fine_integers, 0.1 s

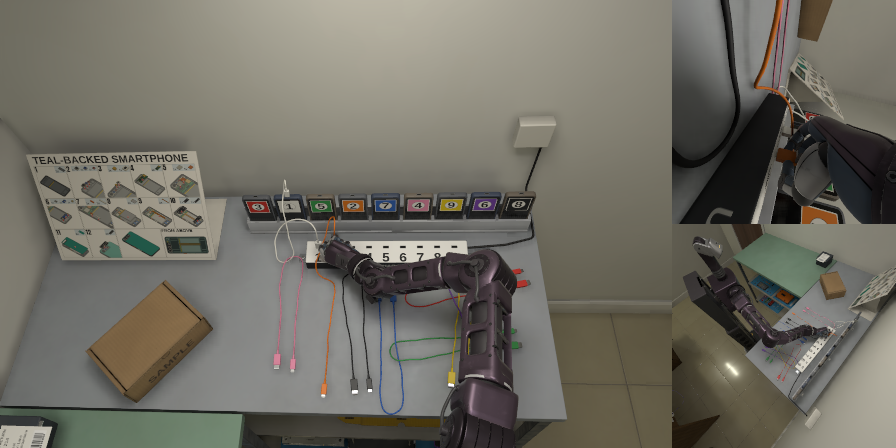R 454 -588 45, 29 -82 -49, 96 24 15, 0, tips 9 34 87, 14 57 92, 6 38 53, -9 36 47, -18 35 43. Base. Camera 160 25 1240, 23 -47 -85, -95 -31 -8
45447,-58770,4471,13936,16329,-6376,21,916,3448,8674,1418,5686,9188,565,3773,5250,-860,3581,4734,-1836,3478,4296,0,0,0

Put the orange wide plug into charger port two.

45426,-58787,4592,13895,16500,-6383,0,1915,5713,6835,2342,2184,6295,564,3758,5225,-869,3588,4712,-1841,3459,4331,2,-2,1
